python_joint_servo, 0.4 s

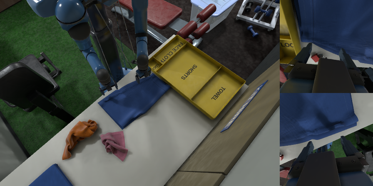R joints 14 -34 142 0 -107 4, 214 -249 65, 0 -1 -100, -31 -95 0, 94. L joints -43 -3 118 0 -115 37, 318 -4 65, 1 -1 -100, -9 -100 0, 94. Torso joints 685. Base. Camera 781 -435 1206, -32 26 -91, 70 71 -4
right.servo_j([0.240, -0.602, 2.474, -0.005, -1.872, 0.071])
right.gripper.move(0.094)
left.servo_j([-0.746, -0.046, 2.060, -0.003, -2.004, 0.650])
left.gripper.move(0.094)
torso.move(0.685)
base.move(0.000, 0.000, 0.000)

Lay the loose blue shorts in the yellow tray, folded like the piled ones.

right.servo_j([0.196, -0.604, 2.468, -0.001, -1.862, 0.116])
right.gripper.move(0.081)
left.servo_j([-0.698, 0.175, 1.799, -0.021, -1.951, 0.621])
left.gripper.move(0.079)
